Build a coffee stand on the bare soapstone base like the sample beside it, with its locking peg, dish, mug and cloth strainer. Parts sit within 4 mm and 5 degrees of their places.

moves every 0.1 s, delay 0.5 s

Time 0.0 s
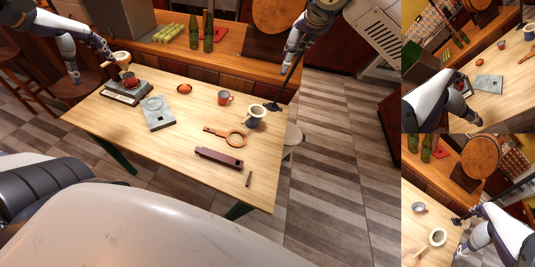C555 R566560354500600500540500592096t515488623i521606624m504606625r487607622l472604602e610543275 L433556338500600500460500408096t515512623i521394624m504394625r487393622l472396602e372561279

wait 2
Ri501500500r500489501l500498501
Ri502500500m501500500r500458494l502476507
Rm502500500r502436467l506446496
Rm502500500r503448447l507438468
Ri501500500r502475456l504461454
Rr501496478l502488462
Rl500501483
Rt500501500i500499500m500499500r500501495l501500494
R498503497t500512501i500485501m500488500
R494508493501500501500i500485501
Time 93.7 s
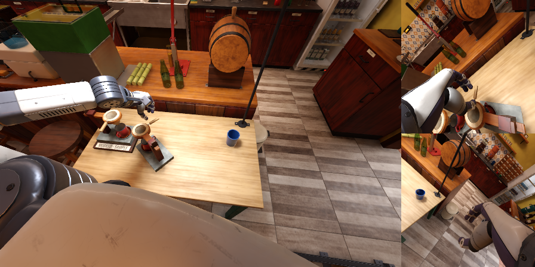C555 R629563303500600500497500600046t515516624i524577625m507577625r490540566l478540559e641555208 L447619355500600501476500403027t515474624i524432626m507432625r490460566l479460559e373553285

done
